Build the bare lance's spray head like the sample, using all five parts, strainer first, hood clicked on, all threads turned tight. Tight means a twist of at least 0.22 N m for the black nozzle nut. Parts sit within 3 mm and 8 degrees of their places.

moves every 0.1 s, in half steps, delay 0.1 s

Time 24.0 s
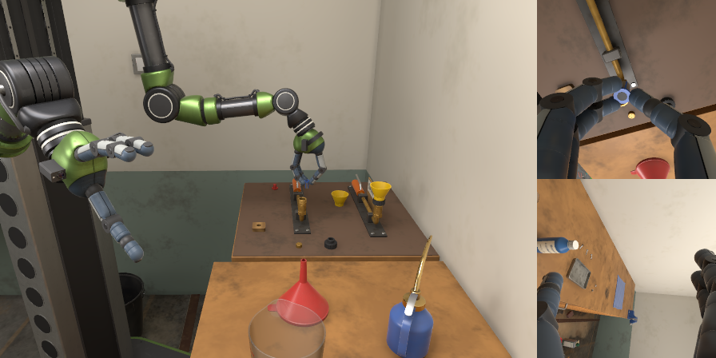C522 R458548354575524438519403485126t500425646i512574647m488574647e362549436 L528607509500600501586500450007t500511645i512487646m488487647e429551523

L483514466
hold
L500506494
hold
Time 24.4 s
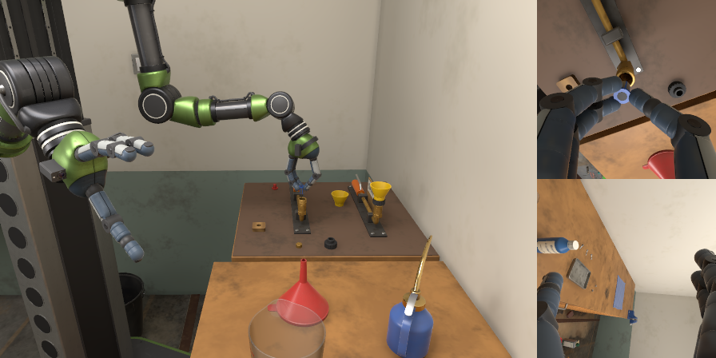C522 R458548355575524438519403485126t500425646i512574647m488574647e362549436 L526608506500600500585500447007t500511645i512487646m488487647e427551523

hold
L504516499
L506530497500500503500t500494498m500507497
L506538497
L506536497
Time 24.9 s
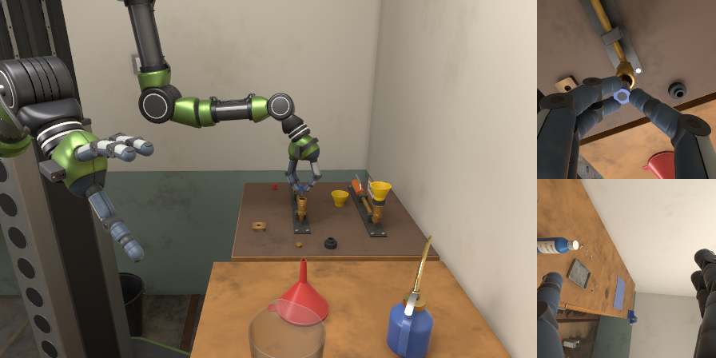C522 R458548355575524438519403485126t500425646i512574647m488574647e362549436 L527611506500600500585500447007t500511645i512487646m488488646e428551522

L503530497
L501522496
L501514496
hold
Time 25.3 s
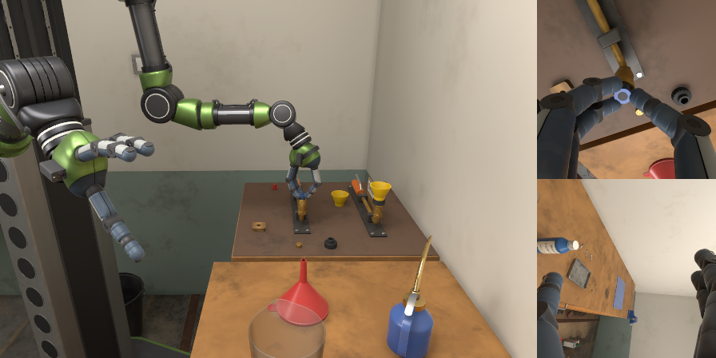C522 R458548355575524438519403485126t500425646i512574647m488574647e362549436 L527615506499600500585501447007t500512645i512487646m488488646e429551522

hold
hold
hold
Lt500496499i500503499m500503499
Lt500501500i500501500m500501500
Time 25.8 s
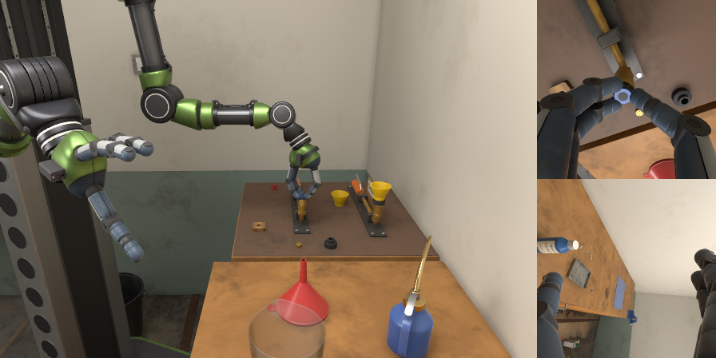C522 R458548355575524438519403485126t500425646i512574647m488574647e362549436 L527615506499600500585500447007t500512645i512488646m488488646e429551522

Lt500501500i500499500m500499500
Lt500502500i500497500m500497500
Lt500503499i500495500m500495500
Lt500507500i500492501m500492501
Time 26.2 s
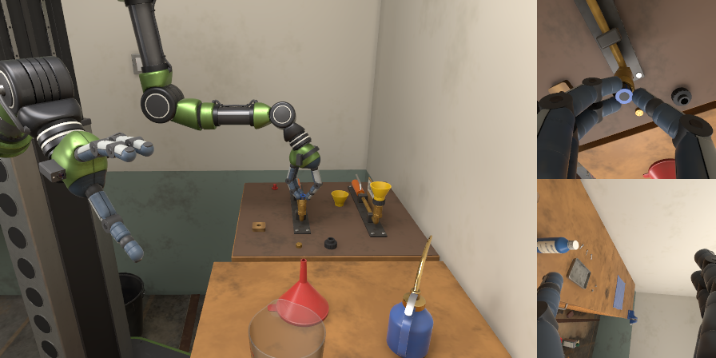C522 R458548355575524438519403485126t500425646i512574647m488574647e362549436 L527615506499600500585500447010t500515646i512487645m488487645e429551522

Li500491501m500491501
Lt500504500i500491502m500491502
Li500497501m500491502
Li500501501m500498501
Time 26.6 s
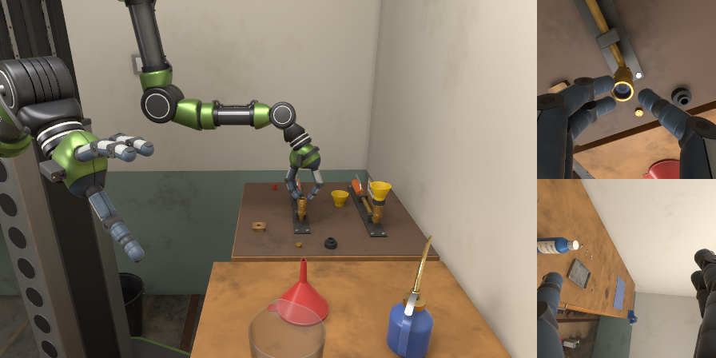C522 R458548355575524438519403485126t500425646i512574647m488574647e362549436 L527616506499600500585501447025t500521646i512478647m488479646e429551522

Li500502500m500502500
hold
hold
L498496479500504500500i500501500
L495492456500510500500
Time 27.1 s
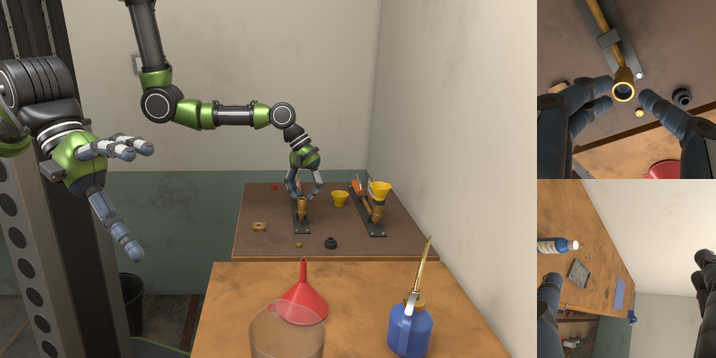C522 R458548355575524438519403485126t500425646i512574647m488574647e362549436 L527616506499600500585500447024t500521645i512479647m488479647e429551522

L491512424500518500500
L487538401500524500500
L486566391500528500500
L486584394500528500500
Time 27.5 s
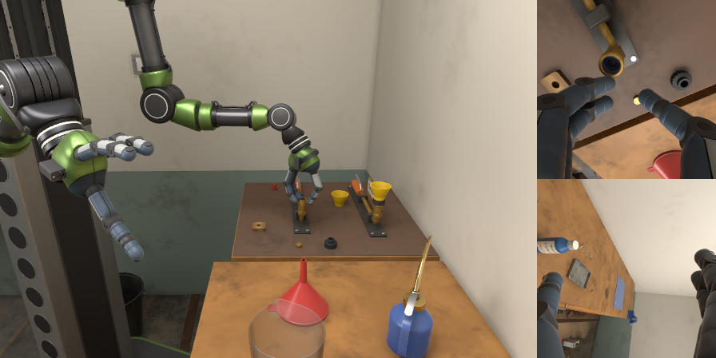C522 R458548355575524438518403485126t500425646i512574647m488574647e362549436 L525618494500600500579501438024t500521645i512480647m488480647e430551521

L490582418500524500500
L494574444500520500500
L497552469
L498528484
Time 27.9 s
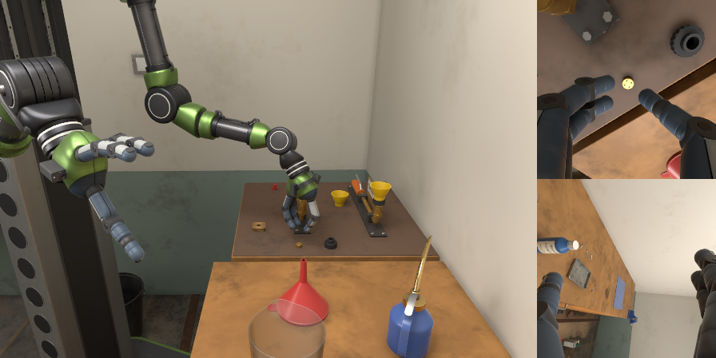C522 R459548354575524438519403485126t500425646i512574647m488574647e362549436 L523630482500600501569501428024t500521645i512480647m488480647e435550518

hold
hold
hold
hold
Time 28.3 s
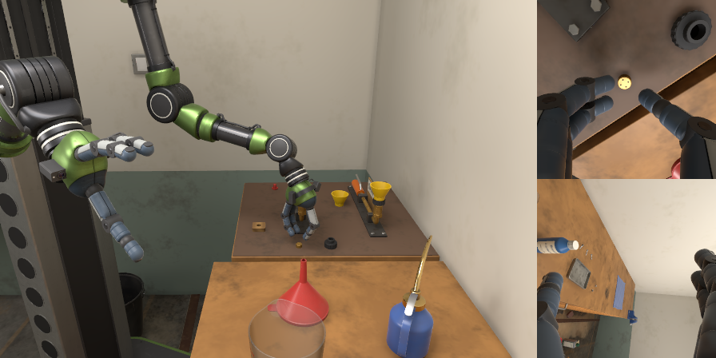C522 R458548355575524438519403485126t500425646i512574647m488574647e362549436 L522632481500600500568500427024t500521645i512480647m488480647e435550518

L500516497
L500530497
L500538497
L501538496
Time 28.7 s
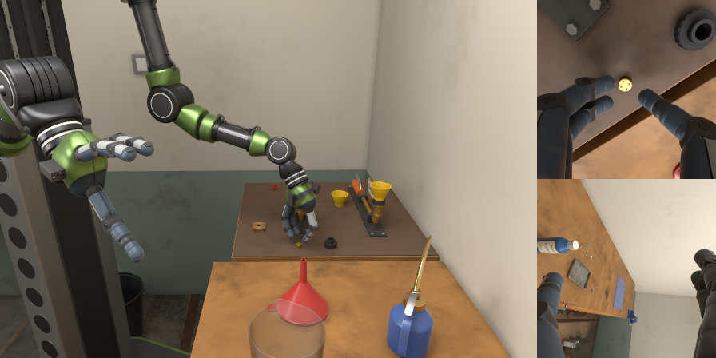C522 R458548355575524438519403485126t500425646i512574647m488574647e362549436 L522636481500600500568500427024t500521645i512480647m488480647e436550518

L501534496
L503528497499500499500
hold
L501512499
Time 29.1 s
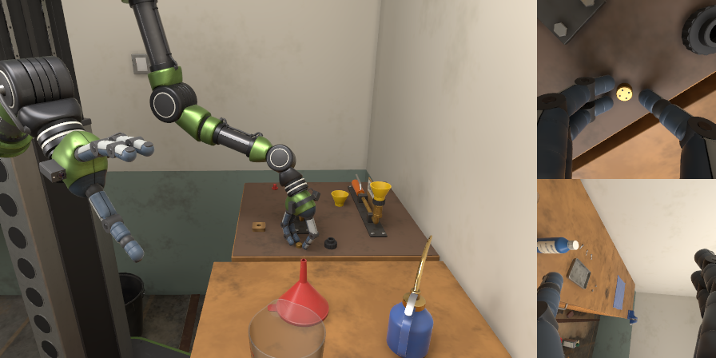C522 R458548355575524438519403485126t500425646i512574647m488574647e362549436 L522640481500600500568500427024t500521645i512480647m488480647e438549517

L500508497
hold
hold
Lt500496500i500504500m500504500
Li500505500m500505500
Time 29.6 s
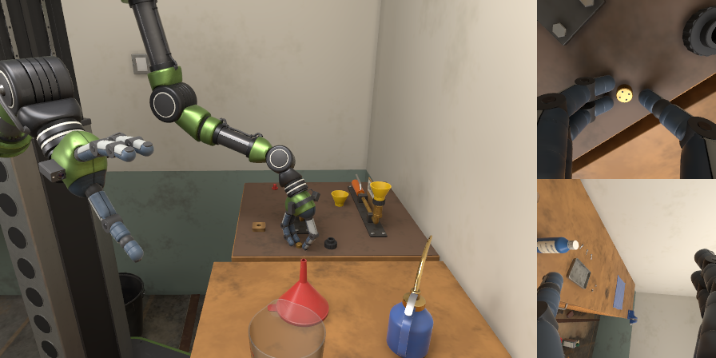C522 R458548355575524438519403485126t500425646i512574647m488574647e362549436 L522640481500600500568500427023t500520645i512481647m488480647e438549517

Lt500496500
Lt500495500i500505500m500505500
Li500505500m500505500
Lt500495500i500505500m500505500
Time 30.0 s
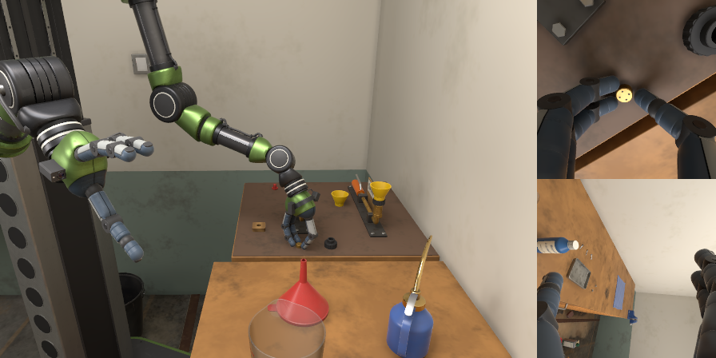C522 R458548355575524438519403485126t500425646i512574647m488574647e362549436 L522640481500600500568499427011t500515645i512487647m488486647e438549517

Lt500495500i500505500m500505500
Lt500501500i500502500m500501500
Lt500497499i500502499m500502499
Lt500494497i500504498m500505498
L500506497t500493497
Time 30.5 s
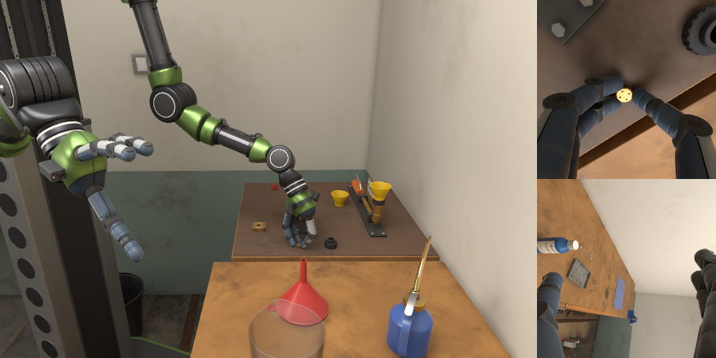C522 R458548355575524438519403485126t500425646i512574647m488574647e362549436 L522640481501600499568499427009t500514646i512488647m488488647e438549517

L500498497i500504498
L500486497
L501460499
L501436501
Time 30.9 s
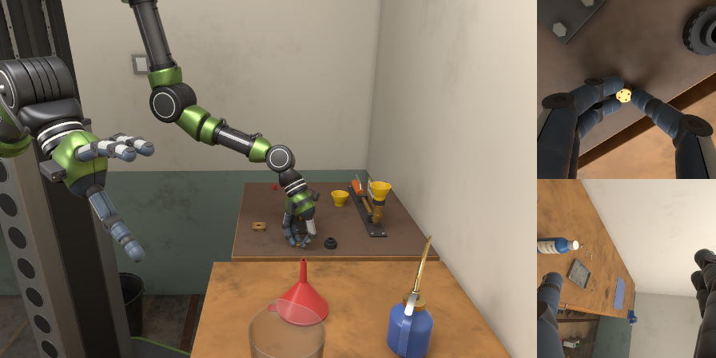C522 R459548355575524438519403485126t500425646i512574647m488574647e362549436 L522638481500600499568499427008t500513645i512489646m488488646e436550518

L504408513
L506394528
L511390549
L511398572
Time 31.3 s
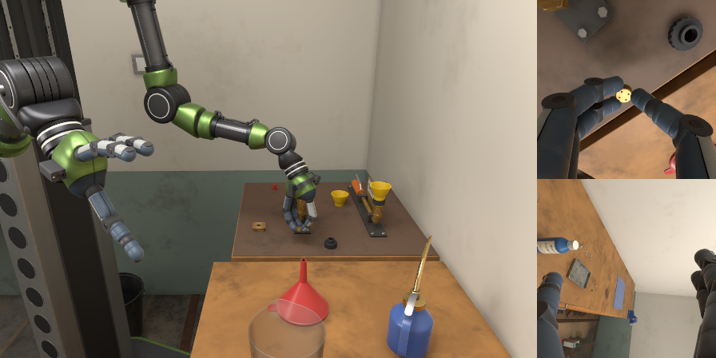C522 R458548354575524438518403485126t500425646i512574647m488574647e362549436 L523623484501600499568499427007t500513645i512488646m488488647e431551520

L517414592501502501500
L517432600
L515466590
L512496571
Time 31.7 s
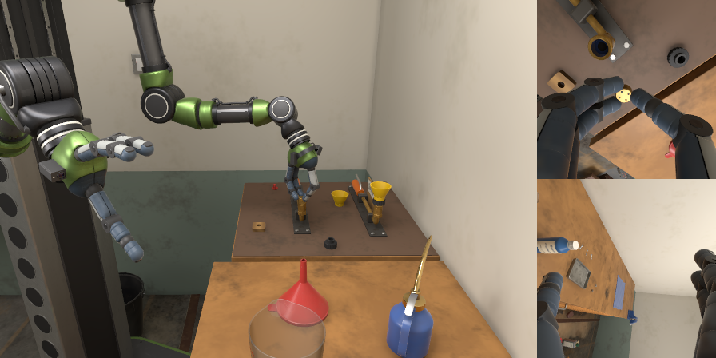C522 R458548355575524438519403485126t500425646i512574647m488574647e362549436 L525608499501600499568499427007t500513645i512488646m488488647e430551522

L508512541
hold
hold
hold
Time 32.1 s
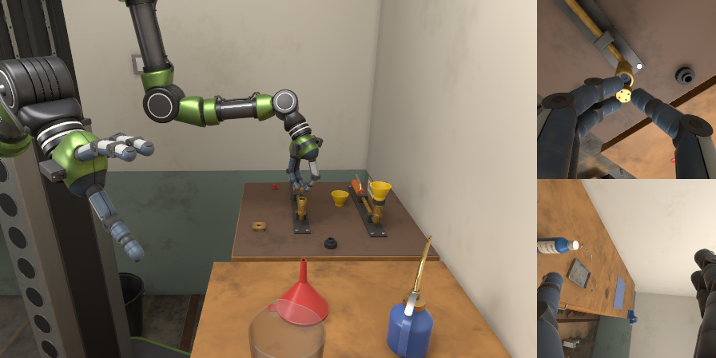C522 R458548354575524438519403485126t500425646i512574647m488574647e362549436 L527609506500600500568499426007t500513645i512488646m488488647e430551523

hold
L503516497501500501500
L503526497
L503534497
L503532497
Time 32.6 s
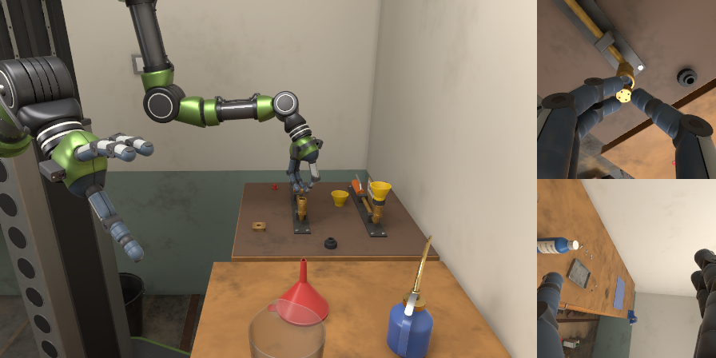C522 R458548355575524438519403485126t500425646i512574647m488574647e362549436 L527612506500600500568500426007t500513645i512488646m488488647e431551522

L503528497
L500522497i500504499m500506498
hold
L501508496
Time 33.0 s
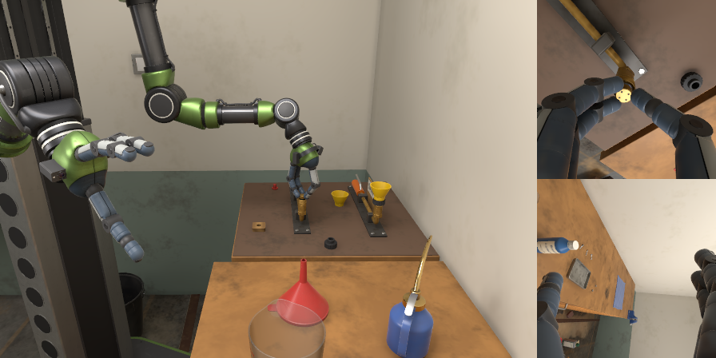C522 R458548355575524438519403485126t500425646i512574647m488574647e362549436 L527615507500600500568500427007t500513645i512488646m488488646e431551522

hold
hold
Lt500496499i500503499m500504499
Lt500499500i500501500m500501500
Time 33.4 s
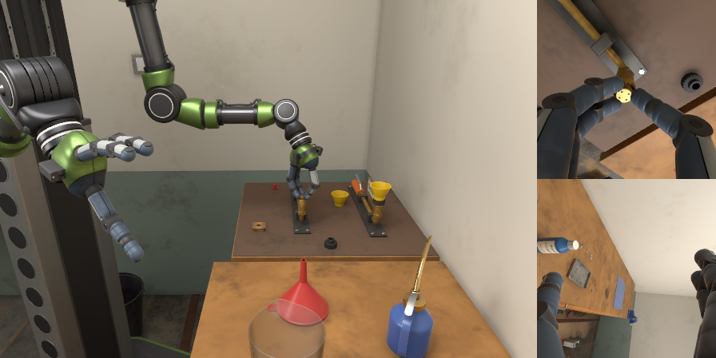C522 R458548355575524438519403485126t500425646i512574647m488574647e362549436 L527615506500600500568500427008t500513645i512489646m488488646e431551522

Lt500501500i500499500m500499500
Lt500502500i500498500m500498500
Lt500503499i500496500m500496500
Li500496500
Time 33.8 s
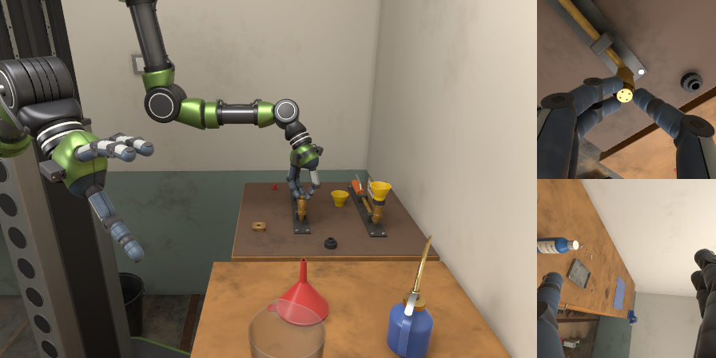C522 R458548355575524438519403485126t500425646i512574647m488574647e362549436 L527615506500600500568500427011t500516645i512488646m488487646e431551522

Lt500502500m500496501
Lt500501500i500496501m500496501
Lm500496501
Li500499500m500495501
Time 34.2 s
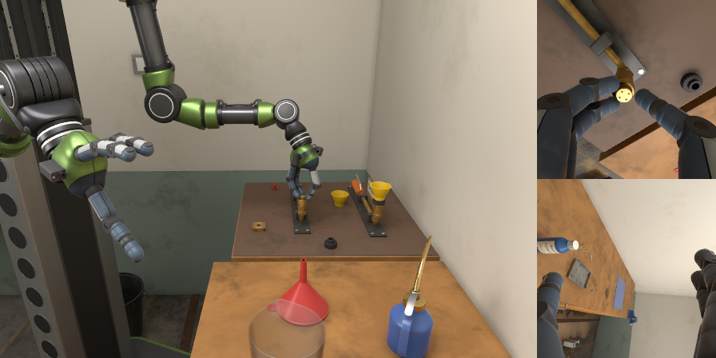C522 R458548355575524438519403485126t500425646i512574647m488574647e362549436 L527615506500600500568500427015t500517645i512483646m488486646e431551522

hold
hold
L501500499t500503500i500496500m500496500
L501498499t500504500
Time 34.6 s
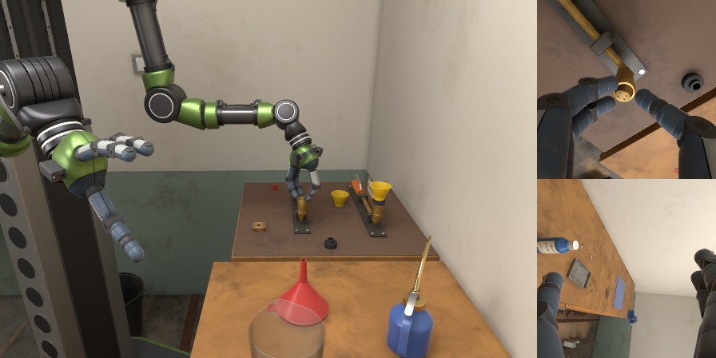C522 R458548355575524438519403485126t500425646i512574647m488574647e362549436 L527615507500600500568500426020t500519645i512482646m488481646e431551522

Lt500503501m500498500
hold
hold
Lt500501500
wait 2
L501490496
L504480493
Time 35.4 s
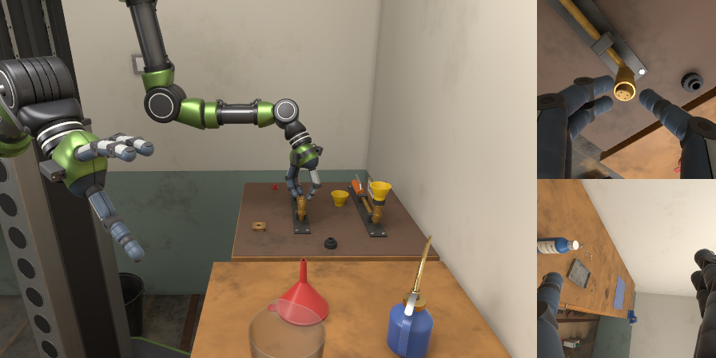C522 R458548355575524438519403485126t500425646i512574647m488574647e362549436 L527615507500600500568500426025t500522645i512480646m488479646e431551522

L510480476
L514490460
L514500463
L510506476
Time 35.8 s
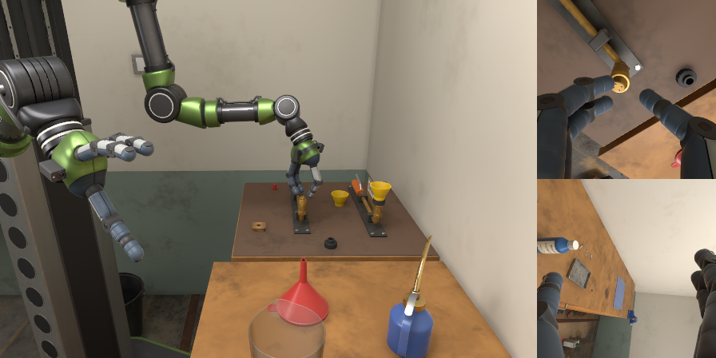C522 R458548355575524438519403485126t500425646i512574647m488574647e362549436 L528612503500600500568500426025t500522645i512480646m488479646e432550522

L507510490
L506510497
L504510499
L504512499
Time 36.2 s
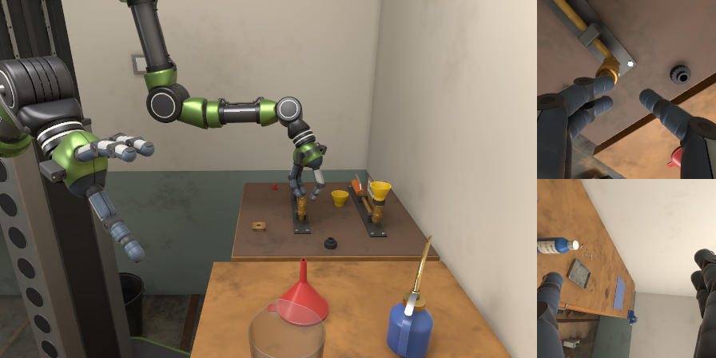C522 R458548355575524438519403485126t500425646i512574647m488574647e362549436 L529613501500600500568500426025t500522645i512480646m488479646e433550522

L504512499
L506512497
L503512497i500499501
Li500498501
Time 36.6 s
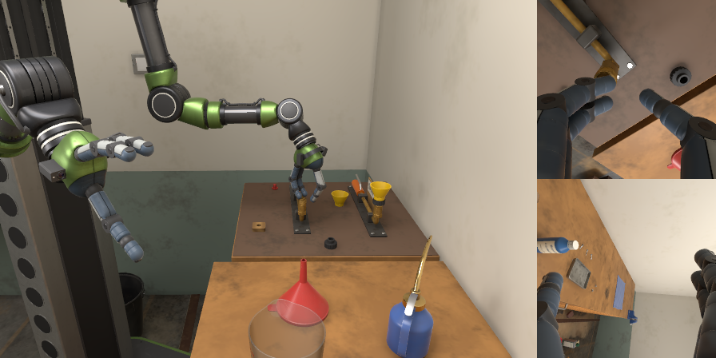C522 R458548354575524438519403485126t500425646i512574647m488574647e362549436 L529614501500600500568500426025t500522645i512480646m488479646e434550522

L500496497
L500484500
L490484516
L483490531
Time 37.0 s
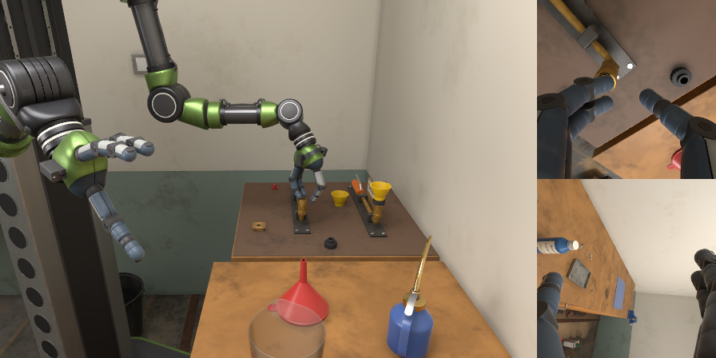C522 R458548355575524438519403485126t500425646i512574647m488574647e362549436 L529612502500600500568500427025t500522645i512479647m488479646e433550522

L485498530
L492500517
hold
hold
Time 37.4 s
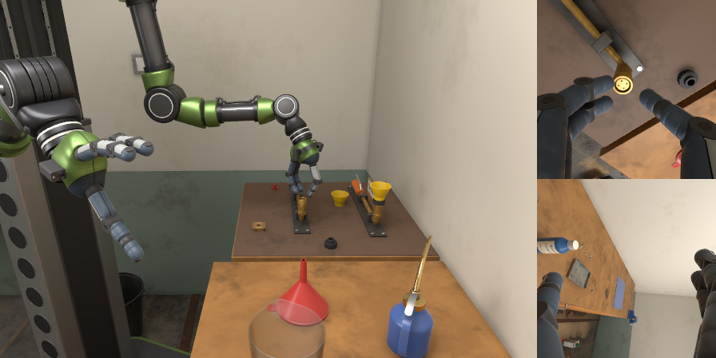C522 R458548355575524438519403485126t500425646i512574647m488574647e362549436 L527612507500600500568500426025t500522645i512479647m488479646e431551522

hold
hold
L497494517t500499500i500501500m500501500
L491488541t500495499i500503499m500503499
L481496577t500499500i500501500m500501500
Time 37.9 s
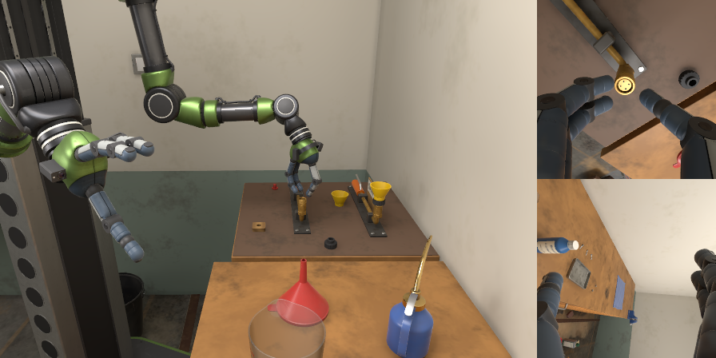C522 R458548354575524438519403485126t500425646i512574647m488574647e362549436 L526611509500600500568500426023t500521645i512480646m488480646e430551523

L474514601t500496499i500503499m500503499
L472528618t500499501i500502501m500502501
L469536623t500498500i500501500m500501500
L468538625501498501500t500500501i500501501m500501501
